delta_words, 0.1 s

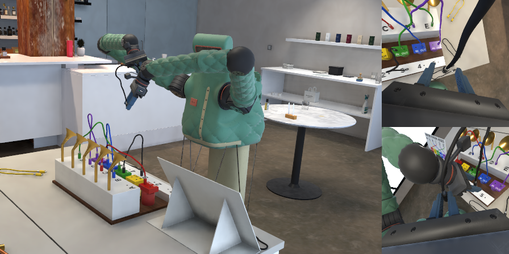R -230 265 2063, 38 69 -62, -92 36 -17, 12. L -283 412 1991, -48 87 3, -29 -20 94, 50. Base. Camera 780, 2 25 97, 100 -6 0

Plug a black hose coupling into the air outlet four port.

R right 0 tipaway 0 close 12 L up 1 close 40 B500500500
